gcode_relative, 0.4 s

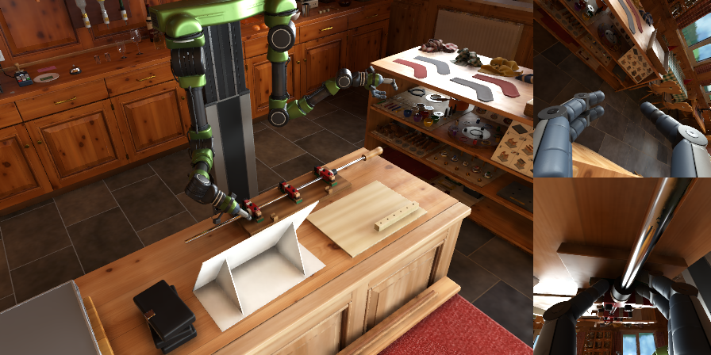R 443 -254 915, -9 57 -81, -97 -24 -6, 35, tips 0 -27 145, 12 24 146, -12 27 147. L 355 624 1142, 23 78 -58, 72 27 64, 49, tips 0 34 145, 12 -32 146, -12 -32 146. Base. Camera 1543 -829 1967, -69 43 -58, 57 82 -6

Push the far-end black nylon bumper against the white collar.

T1 G91 G1 X-0.1 Y0.1 Z11.5 A0.0 B0.0 C0.0 S38.3
T1 M100 (index) 0.0 0.9 -0.1
T2 G91 G1 X0.0 Y0.0 Z0.0 A0.0 B0.0 C0.0 S49.3
